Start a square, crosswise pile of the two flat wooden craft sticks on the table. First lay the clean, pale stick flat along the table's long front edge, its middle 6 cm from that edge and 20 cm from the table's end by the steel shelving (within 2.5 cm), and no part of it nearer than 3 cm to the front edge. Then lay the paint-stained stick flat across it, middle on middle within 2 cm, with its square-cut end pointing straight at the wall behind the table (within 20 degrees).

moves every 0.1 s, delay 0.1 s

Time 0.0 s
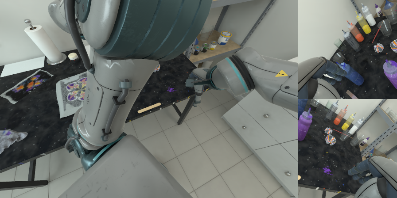C556 R544587320499600501505499600093t515490622i521603619m504605623r487605619l472601598e574511218 L452581371499600501495500400093t515510622i521397619m504395623r487394619l472398598e499509282

hold
Rm500499500
Ri498500500m500485501r500493502l500498501
Ri496500500m500461494r500464501l501481507
Ri495500500m501442477r501442485l504457503
Rm502448466r503438464l509439482
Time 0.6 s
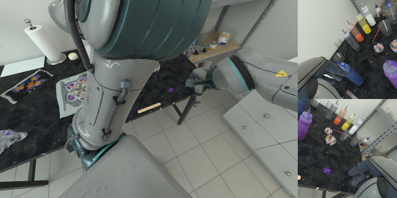C556 R544587320499600501505499600080t515490622i518603619m504567618r487572621l473582605e574511218 L452581371499600501495500400093t515510622i521397619m504395623r487394619l472398598e499509282

Rm502469470r504460461l509451468
Ri499500500r503483471
Rm501497493r501496487l503492483
Rl502498494
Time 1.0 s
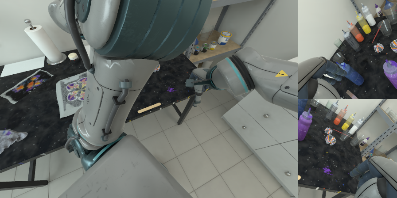C556 R544587320499600501505499600065t515490622i516603619m506537588r491532581l481533574e574511218 L452581371499600501495500400093t515510622i521397619m504395623r487394619l472398598e499509282

Rr500499498 Lm500501500
Rr500499498l501500498 Li498500500m500515501r500508502l500502501
Rl501500499 Li496500500m500539494r500536501l501519507
Rr500500499 Li495500500m501558477r501558485l504543503
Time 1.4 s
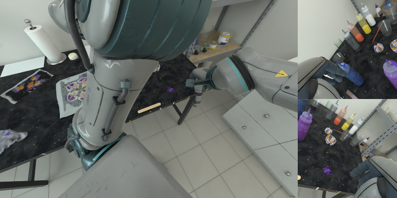C556 R544587320499600501505499600065t515490622i516603619m506537587r491531578l481532571e574511218 L452581371499600501495500400091t515510622i519397619m504411624r487406622l472403601e499509282

Lm502552466r503561465l509561482
Lm502531470r504540462l509549468
Li499500500r503517471
Lm501503493l503508483
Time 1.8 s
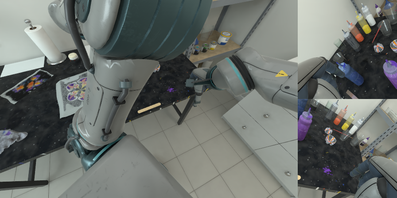C556 R544587320499600501505499600065t515490622i516603619m506537587r491531578l482532571e574511218 L452581371499600501495500400065t515510622i516397619m506463589r491467585l480465578e499509282

hold
hold
R500498503502500500500 Lr500501498l501500499
R500495506504501500500 Ll501500499
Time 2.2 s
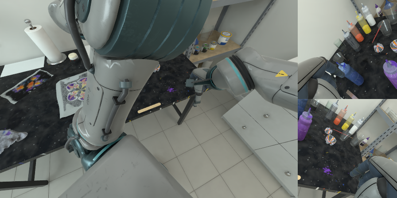C556 R544587320499600502504498600065t515490622i516603619m506537587r491531578l482532571e574511218 L452581371499600501495500400065t515510622i516397619m507464587r491468579l481468572e499509282

R499492510506501500500e499500501 Lr500500499
R498489514508501500500e500500502
R497486517511501500500e498499501
R494482519513500501500e497499501
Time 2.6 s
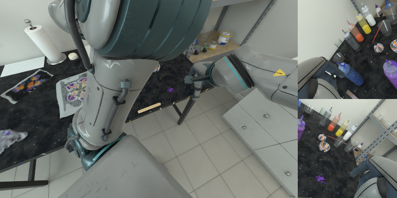C556 R543582327500599514506486599065t515490622i516603619m506537587r491531578l482532571e573511219 L452581371499600501495500400065t515510622i516397619m507464587r491468578l482468571e499509282

R490479520514498502500e496499501
R487476520515497503500e495498501
R483474519515495504500e495498501
R479473517515493505500
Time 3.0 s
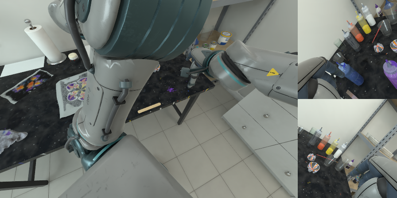C556 R537571336494594535503465594065t515490622i516603619m506537587r491531578l482532571e571510219 L452581371499600501495500400065t515510622i516397619m507464587r491468578l482468571e499509282

R473473514514491506500e495498502
R469475510512488507500e495498502
R466478504509486507500e495499502
R464481499506485507500e496499502
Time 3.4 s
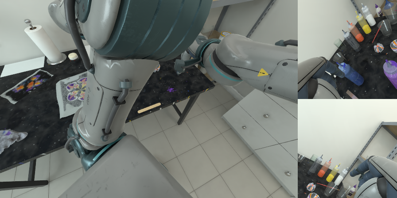C556 R524560341479585548491449585065t515490622i516603619m506537587r491531578l482532571e568509220 L452581371499600500495500400065t515510622i516397619m507464587r491468578l482468571e499509282

R465487494502485506500e497499503
R467494489498484504500e497500503
R470500485494485502500e497500503
R475505483491487500500e496499502
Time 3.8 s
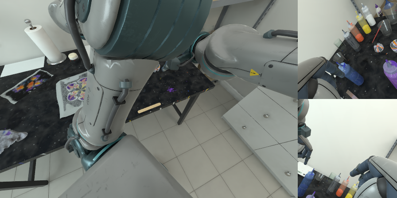C556 R508557336464584540474450582065t515490622i516603619m506537587r491531578l482532571e566508221 L452581371499600500495500400065t515510622i516397619m507464587r491468578l482468571e499509282

R482511483489489497500e495499503
R488514483488492494500e495499503
R495515485488496492500e495499502
R500516486488499491500e495499502
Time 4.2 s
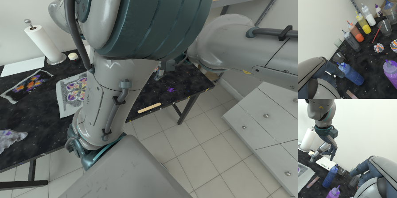C556 R503563328468592520460467586065t515490622i516603619m506537587r491531578l482532571e564508222 L452581371499600501495500400065t515510622i516397619m507464587r491468578l482468571e499509282

R505516488488501490500e494499502
R510514492489503490500e494499502
R512512495491505490500e495499502
R514509496493506489500e496499501
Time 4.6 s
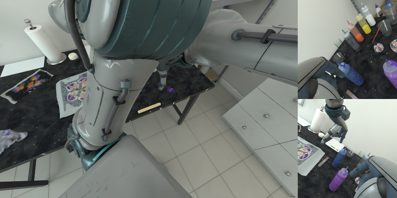C556 R507570324482598506461488591065t515490622i516603619m506537587r491531578l482532571e561507223 L452581371499600501495500400065t515510622i516397619m507464587r491468578l482468571e499509282

R514507498495507490500e496499501
R513505499496507491500e496499501
R511503500498506493500e497500501
R509502501499505495500e497500500
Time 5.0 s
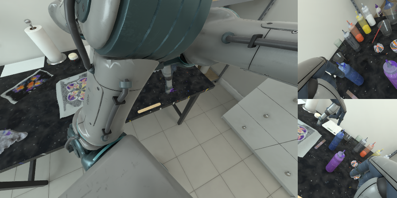C556 R513572323496600501469498595065t515490622i516603619m506537587r491531578l482532571e560507223 L452581371499600501495500400065t515510622i516397619m507464587r491468578l482468571e499509282

R506501501499503496500e498500501
R503500500499502497500e499500501
R501500500500501499500
hold
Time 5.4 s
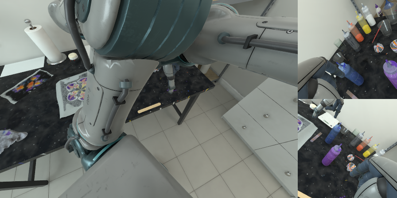C556 R515572323500600500473500596065t515490622i516603619m506537587r491531578l482532571e560507223 L452581371499600501495500400065t515510622i516397619m507464587r491468578l482468571e499509282

hold
hold
Re510504504
Re521510509
R500501500e525513511
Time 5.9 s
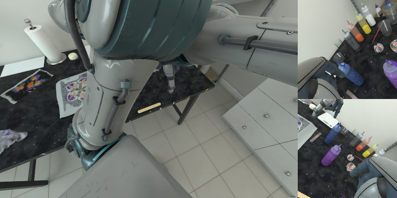C556 R515572323500600500473500596065t515490622i516603619m506537587r491531578l482532571e564509225 L452581371499600501495501400065t515510622i516397619m507464587r491468578l482468571e500509282

Re525516512
Re525518513
Re525520514
R499500500500499500500e524522515
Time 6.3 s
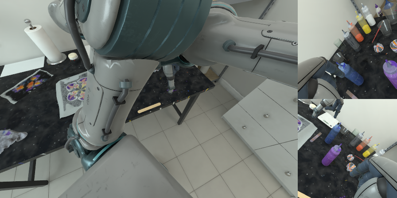C556 R515572323500600500473500596065t515490622i516603619m506537587r491531578l482532571e575517231 L452581371499600500495500400065t515510622i516397619m507464587r491468578l482468571e499509282

R499505500t500512500i499489503e517519513
R498513500500499500500e508512509
R495521500t500511500i500489503e502506507
R494526500500498500500t500508496i500491496
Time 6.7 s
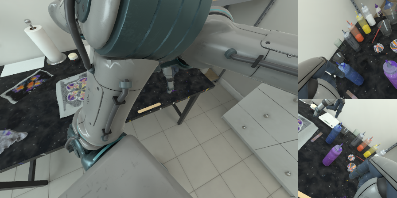C556 R515576323500600500472500596050t515500622i515594621m506537587r491531578l482532571e580523235 L452581371499600500495500400065t515510622i516397619m507464587r491468578l482468571e499509282

R494528500t500511488i500488486
R495529501500498500500t500510487i501489483
R494529500500498500500t501510488i502491487
R494528500500498500500t502512492i502490495e498507510
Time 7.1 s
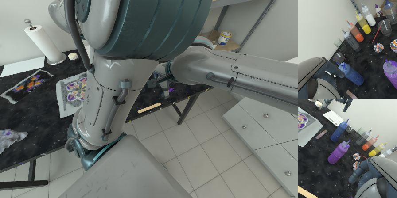C556 R512589324500600500469500595031t515513611i516580608m506537587r491531578l482532571e579524239 L452581371499600501495500400065t515510622i516397619m507464587r491468578l482468571e499509282

R494528500500498500500t501507497i500499500e499508511
R494528501500498500500t501512497i502489496m500499497r500499497l501500498e497507511
R495528501500498500500t500503499i500498499m499500500r500500499l501500500e495506510
R495528500500498500500t501508497i502489496m500499498r500500498l501500498e495507510
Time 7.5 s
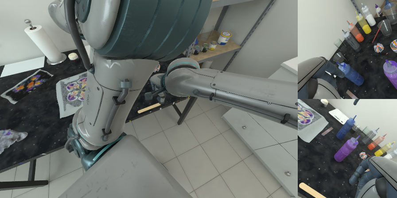C556 R509601324500600500466500594014t517524605i517571604m507536586r491531577l482532570e577528244 L452581371499600501495500400065t515510622i516397619m507464587r491468578l482468571e499509282

R494528500500498500500t500499499i499501501m500500502r500500501l500500501e495507511
R494528500500498500500t500503499i501494499m500500499r500500499l501500500e494507512
R494528501500498500500t500497500i499504502m500501501r500500501l500500501e493507512
R495528501e493508512
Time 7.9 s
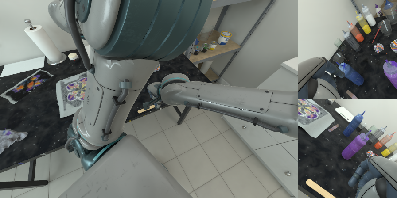C556 R507614324500600499463501593009t517527604i518567604m506536586r492531577l482532570e575531249 L452581371499600501495501400065t515510622i516397619m507464587r491468578l482468571e499509282

R495528500500498500500
R495528500m500500501
R495526501501498500500
R495524500
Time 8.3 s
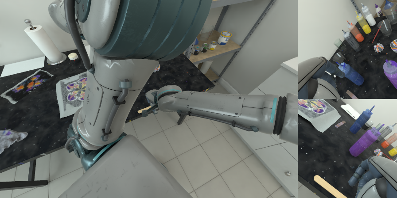C556 R504626324500600499461501592014t517525604i517571605m506537587r492531578l481532570e571535254 L452581371499600501495500400065t515510622i516397619m507464587r491468578l482468571e499509282

R496517500500499500500
hold
R500501500
hold
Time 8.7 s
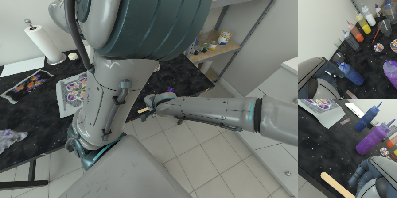C556 R503632324500600499459501591014t517525604i517571605m506536587r492531578l481532570e570537256 L452581371499600500495500400065t515510622i516397619m507464587r491468578l482468571e499509282

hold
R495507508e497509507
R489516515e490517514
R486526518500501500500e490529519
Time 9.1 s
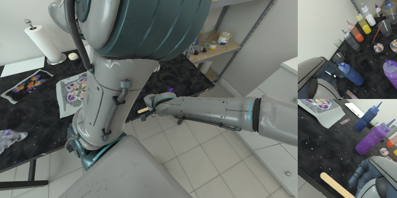C556 R501635327500600500459501591014t517525604i517571605m506536587r492531578l481532570e568541260 L452581371499600501495501400065t515510622i516397619m507464587r491468578l482468571e499509282

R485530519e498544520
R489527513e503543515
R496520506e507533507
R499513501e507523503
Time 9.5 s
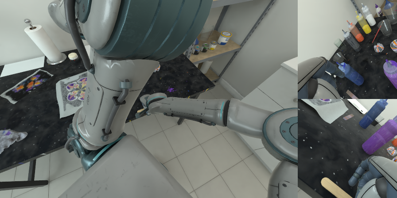C556 R497646333500600499460501592014t517525604i517571605m506536587r492531578l481532570e568557265 L452581371499600501495500400065t515510622i516397619m507464587r491468578l482468571e499509282

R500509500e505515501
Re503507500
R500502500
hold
